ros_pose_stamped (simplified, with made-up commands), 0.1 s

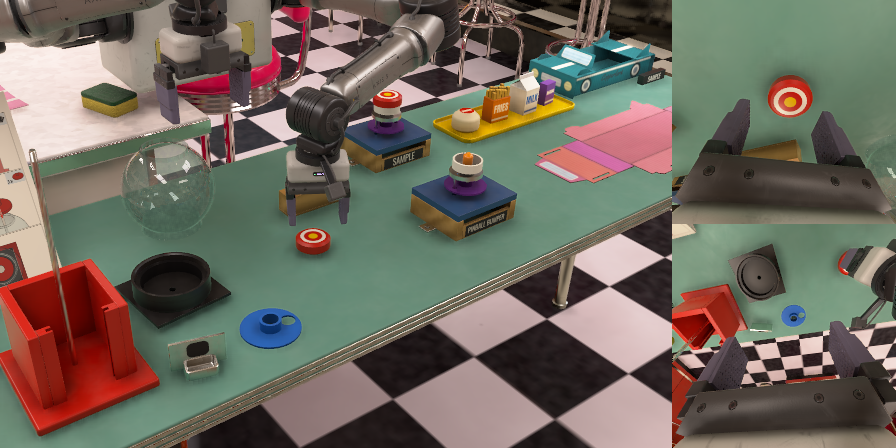R 514 -224 303, 0 0 -100, 0 100 0, 94. L 510 -36 65, 0 0 -100, -51 -86 0, 72. Camera 1430 -679 731, -69 51 -52, 59 81 2
right_pose: {position: {x: 0.5139, y: -0.2237, z: 0.3032}, orientation: {x: 0.000, y: 1.000, z: 0.000, w: 0.000}}
right_gripper: {position: 0.0940}
left_pose: {position: {x: 0.5097, y: -0.0356, z: 0.0647}, orientation: {x: -0.965, y: 0.262, z: 0.000, w: 0.001}}
left_gripper: {position: 0.0716}

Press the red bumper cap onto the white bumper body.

right_pose: {position: {x: 0.5137, y: -0.2233, z: 0.3030}, orientation: {x: 0.000, y: 1.000, z: 0.000, w: 0.000}}
left_pose: {position: {x: 0.5083, y: -0.0424, z: 0.0567}, orientation: {x: -0.965, y: 0.262, z: -0.001, w: 0.001}}
